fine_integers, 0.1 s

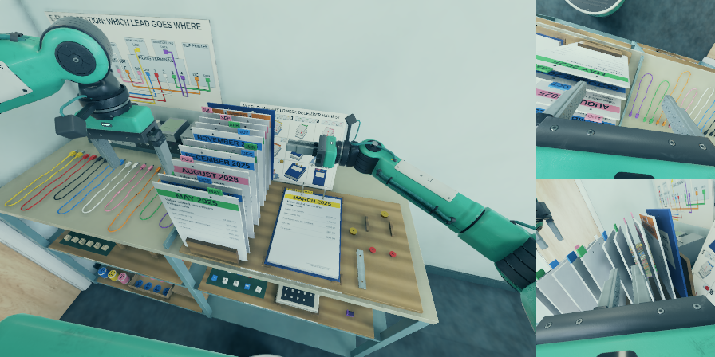R 654 29 301, 9 100 0, 97 -9 -20, 17. L 435 324 379, 0 0 -100, 0 100 0, 110. Base. Camera 136 14 679, 70 11 -70, 16 -99 0
65420,2868,30077,-13623,-10075,-11251,1732,43507,32391,37897,5,-31396,19,11000,0,0,0

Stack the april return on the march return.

65257,6053,31562,-13007,-11119,-12330,1732,43502,32402,37890,6,-31391,12,11000,8,-9,-1
